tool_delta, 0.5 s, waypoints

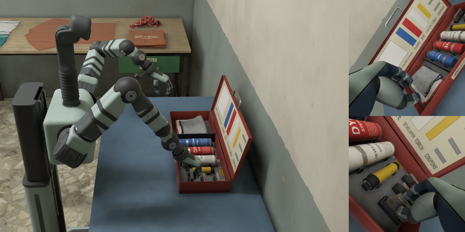R 102 1074 1320, -1 100 0, 99 1 13, 7, tips 12 27 104, 17 47 105, 3 47 105, -11 47 101. L -29 907 1709, 9 100 -1, -99 9 9, 23, tips 13 -21 104, 18 -57 105, 3 -57 105, -11 -57 103. Base. Camera 1132, 1 52 86, 100 -3 0

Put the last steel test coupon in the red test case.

R500501504499498499493t500513496i500492497m501494497r500499500 L500500500500500500501t500500500i500499500m500500500r500500500 B500500500
